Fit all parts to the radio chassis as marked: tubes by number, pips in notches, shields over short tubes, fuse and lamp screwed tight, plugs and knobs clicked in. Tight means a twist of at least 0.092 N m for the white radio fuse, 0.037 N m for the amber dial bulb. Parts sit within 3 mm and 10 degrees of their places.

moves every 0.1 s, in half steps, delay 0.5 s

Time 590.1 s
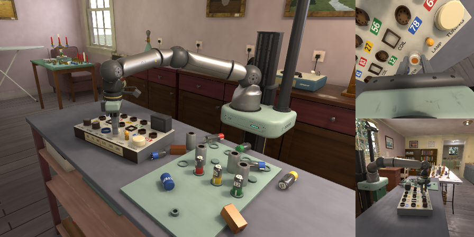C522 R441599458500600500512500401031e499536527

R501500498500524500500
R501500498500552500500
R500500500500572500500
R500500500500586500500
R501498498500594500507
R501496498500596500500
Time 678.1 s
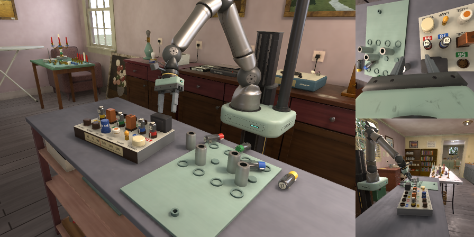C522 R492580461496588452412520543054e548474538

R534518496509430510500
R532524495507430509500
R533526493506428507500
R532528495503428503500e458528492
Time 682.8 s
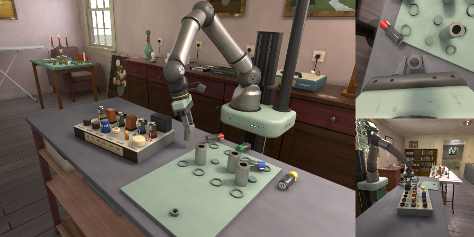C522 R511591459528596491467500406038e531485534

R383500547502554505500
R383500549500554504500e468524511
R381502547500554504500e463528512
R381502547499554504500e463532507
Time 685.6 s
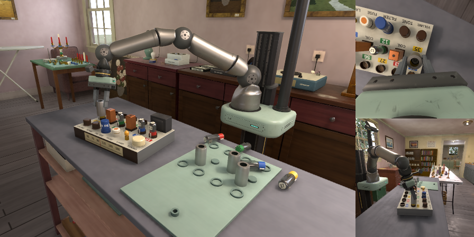C522 R415590497491595471404500528038e505516540

hold
hold
R501516498498500499500
R500526500
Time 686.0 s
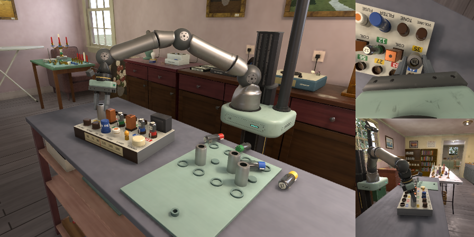C522 R415593498491595471404500529038e505517541

R500528500
R501532498
hold
hold
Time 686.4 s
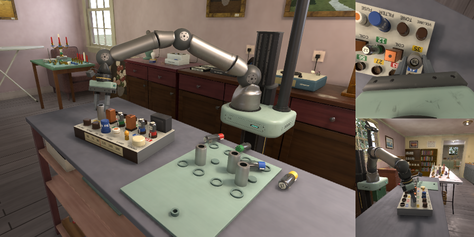C522 R415593498491595470404500529038e505517541

R501518498
R501508498
R503502499
R503498499
hold
R501496498
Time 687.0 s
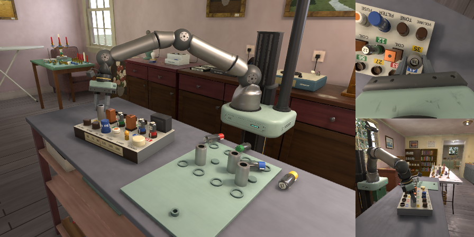C522 R415593498491595470404500529038e505517541

hold
hold
R503496499500500500510
R502496501500500500509
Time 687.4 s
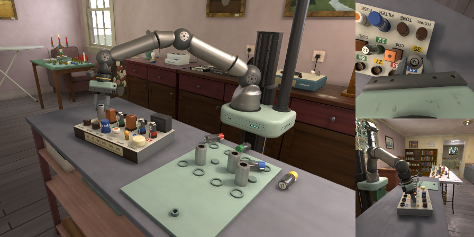C522 R415593498491595470404500529038e505517541

R500498500
hold
hold
hold
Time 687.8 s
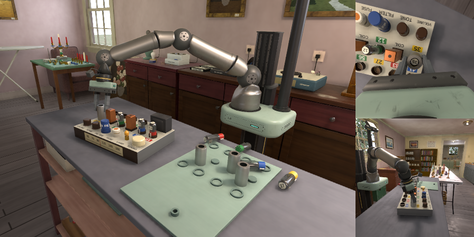C522 R415593498491595471404500529047e505517541

hold
R502470501
R508440497500498500500
R532434478500492500500
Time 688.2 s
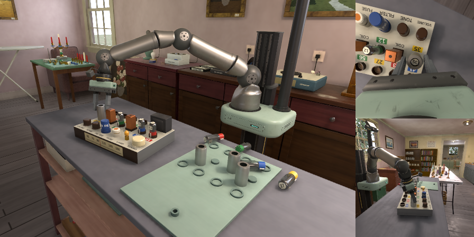C522 R415593498491595471404500529047e505517540

R561450457500488500507
R587472441502484501500
R599492433503480499500e545438494
R603502428503478499500e541450492
R604504430501478498500
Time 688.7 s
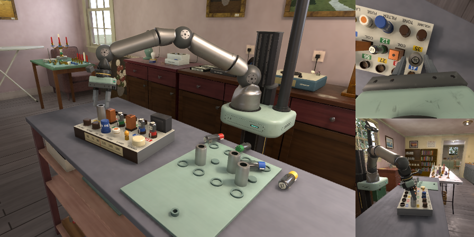C522 R417584497491595470404500527047e508511540

R604504429501478498500
R602504430500478500500
R604504430500478500500
R604502430501478498500e531474482
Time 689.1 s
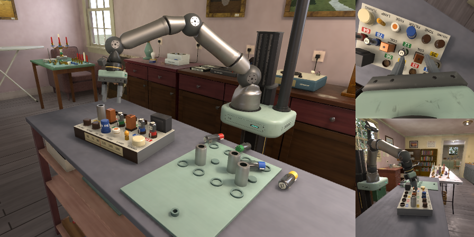C522 R436579483495596471401500514054e518497538

R602504430501480498500e526480482
R602504430500480500500e526482478
R604508429498478499500
R604512430499478497500
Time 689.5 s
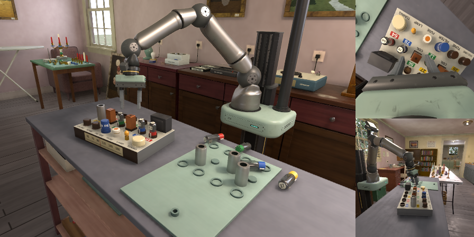C522 R460580468500596471400500497054e528488534

R601520432499480497500
R601524432498480499500
R599524433498480499500e508504462
R593524435498480499500e504508463
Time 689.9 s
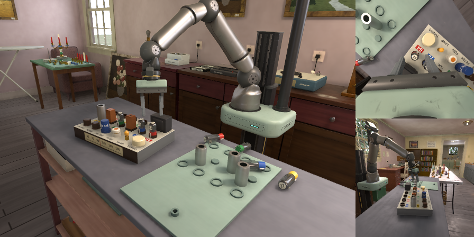C522 R483581452505596472402500481054e533484529

R576528448498484499500e501512464
R555528461498488499500e499512470
R529518481e498508484
hold
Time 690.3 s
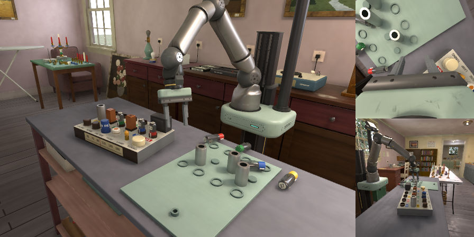C522 R506586437511595472406500465054e537484520

hold
hold
R500512500
R500526500
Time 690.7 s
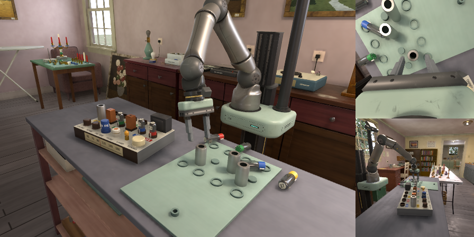C522 R521592426514595472411500455054e537486514

R500542500
R500548500
R500540500
R500526500
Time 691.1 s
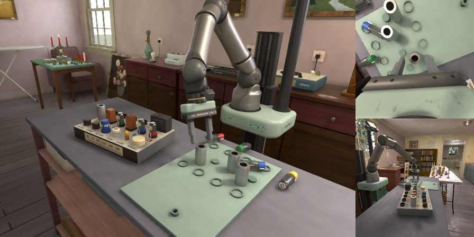C522 R521592426514595472410500455054e536486514

hold
R500504500
R500500500500500500460
R500500500500500500460
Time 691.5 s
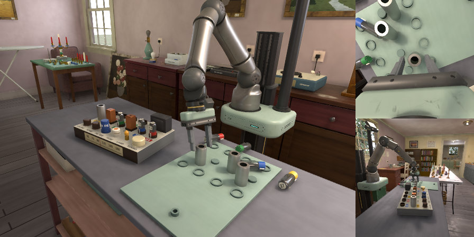C522 R521601426514595472411501455054e533490510

R500500500500500500461
hold
hold
hold
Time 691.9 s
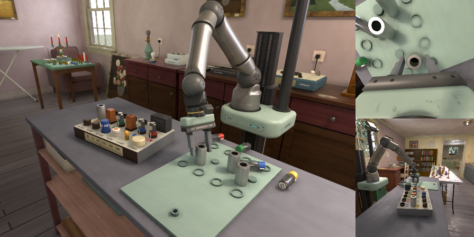C522 R521604426514595472411500455053e533491510

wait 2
R489472506
R475446516500502500500
R453436533500506500500e506476545
R431438546500508500500e501480554
R419438555500510500500e502482552
R416438558502510501500e503486548
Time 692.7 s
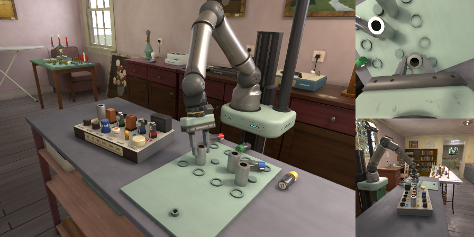C522 R521603426514595472411501455038e533490511

R413438559502510501500
R413442559500512500500
R408458561500512500500
R405476564500512500500
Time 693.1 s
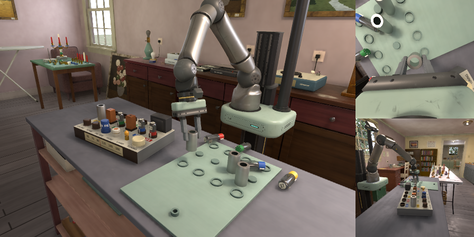C522 R509589435512595471408500460038e535485522

R401490567500512500500e467520530
R401496569500512500500e461526530
R399500568500512500500e461530524
R400500565500512500500e462534520
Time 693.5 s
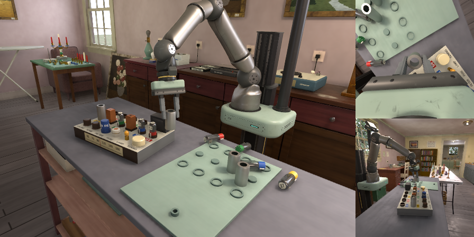C522 R489576448510595471405500468038e534483530

R402500565499512502500e461538517
R410502562499512502500e462538515
R425506551500510500500
R443512538500506500500
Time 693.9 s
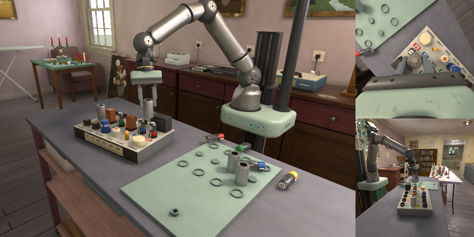C522 R464573465507595470403500478038e527489536

R471510519
R492502505
hold
R500500500500502500500
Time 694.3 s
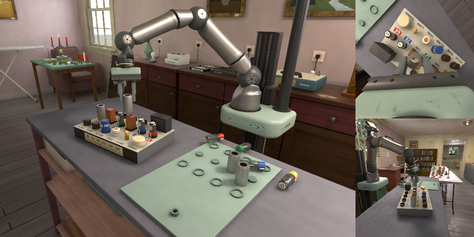C522 R445574478505595469401500486038e518497540

hold
hold
R501508498
R501520498
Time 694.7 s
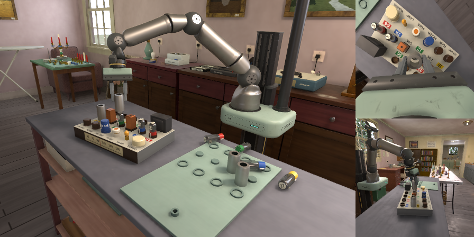C522 R441575480504595469401500487038e516499540

R500534500
R500546500
R500552500
R502550501
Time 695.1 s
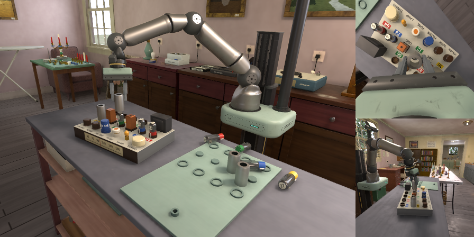C522 R441575480504595469401500488038e516499540

R502536501
R500522500
R500520500
R500522500e492512505
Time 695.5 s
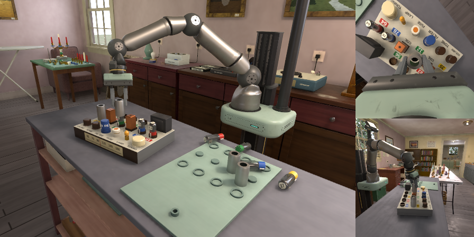C522 R441584480504595469401500488038e514502540

R501518498
hold
hold
hold
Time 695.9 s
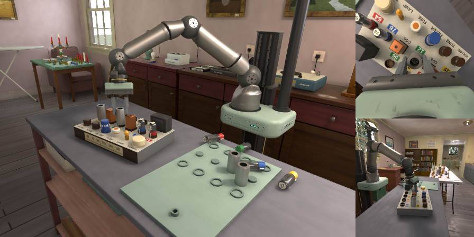C522 R441591480504595469401500488038e513504540

R500516500
R500524500
R500528500
R500530500
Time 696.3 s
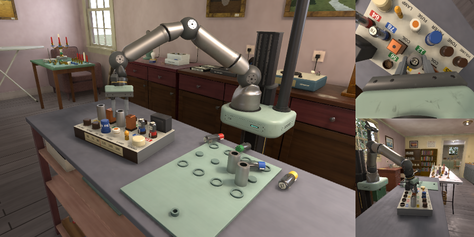C522 R441593480504595469401500488038e512505540

hold
hold
R500518500
R500508500
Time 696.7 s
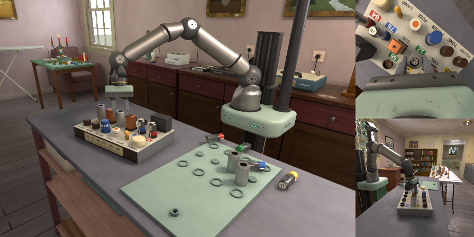C522 R441593480504595469401500488038e512505540

R500502500
R500498500
hold
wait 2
R500498500500500500510
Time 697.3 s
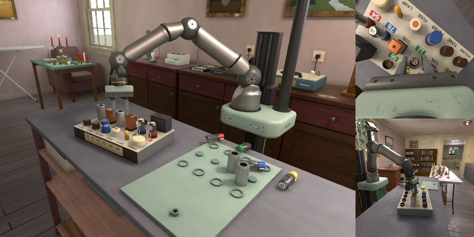C522 R441593480504595469401500488038e512505540

hold
hold
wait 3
R502470501
R506440496500498500500
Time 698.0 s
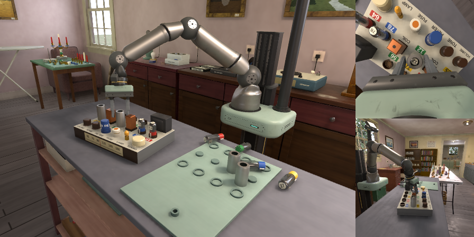C522 R441593480504595469401500488048e512505540

R531436480500494500500
R562452462500490500506e536454495
R587472446502488501500e540452492
R598492439502486501500e540458485
R604504435501484498500e538464480
R606504436501484498500e536468479
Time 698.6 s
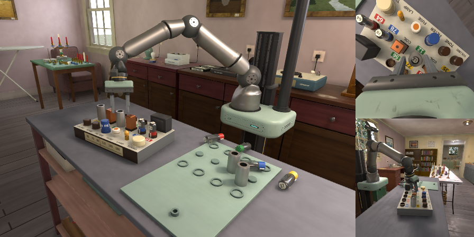C522 R442584480504595469401500487048e516500540

R603506437500484500500e535472477
R603508437500484500500e531476475
R603508437500484500500e528480472
R603510437500484500500e526484471
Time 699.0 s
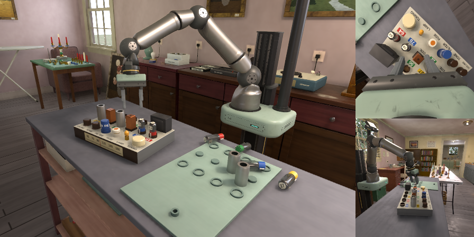C522 R462580467507595470403500477054e525490537

R604512435500484500500e523490468
R603514437501486498500e518494464
R603516437501486498500e517496461
R603516437500484500500e516498459
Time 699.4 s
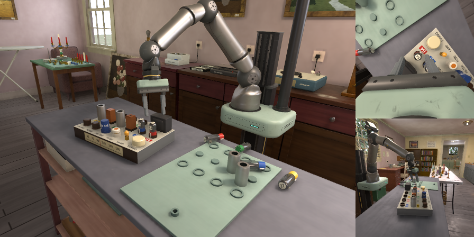C522 R485581453510595472406500465054e532484531

R603516437498484499500
R602516436498484499500
R599516437500484500500
R595516442500486500500
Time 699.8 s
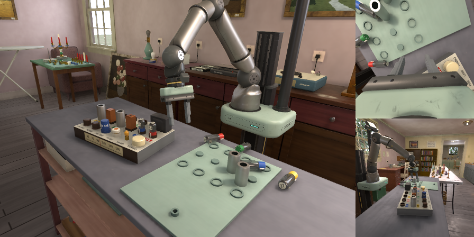C522 R509584439514595474411500455054e537483523

R577518455498490499500e507514460
R556520466498492499500
R528514483
hold
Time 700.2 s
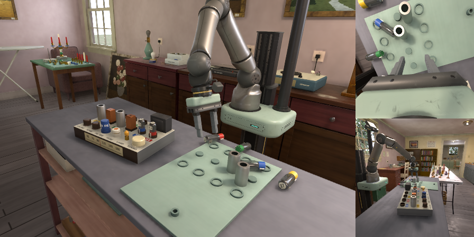C522 R531588425517595475417500444054e541483512

R500500500
hold
R500502500
R497512501
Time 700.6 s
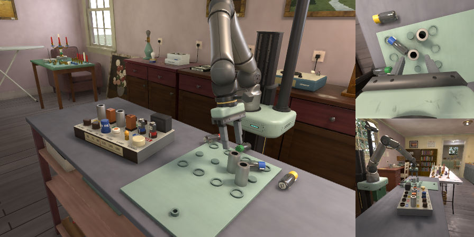C522 R547592416519595476422500438054e543486505

R498526499
R501542498
R500548500
R499540502
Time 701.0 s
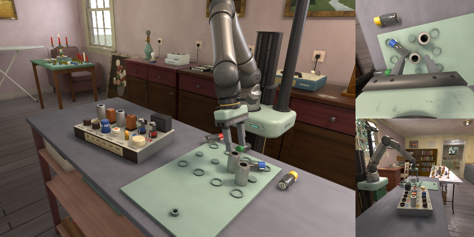C522 R547592415519595476422500438054e543486505

R500524500
R500512500
hold
hold
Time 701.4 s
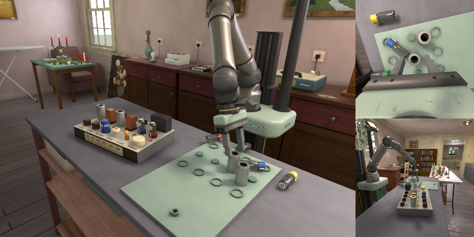C522 R547599415519595476422500438054e540489501

R500500500500500500460
R500500500501500498460
R500500500500500500461
hold
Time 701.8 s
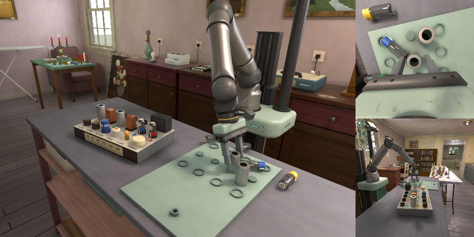C522 R547604415519595476422500438054e540491500

hold
hold
R500470500
R494440504
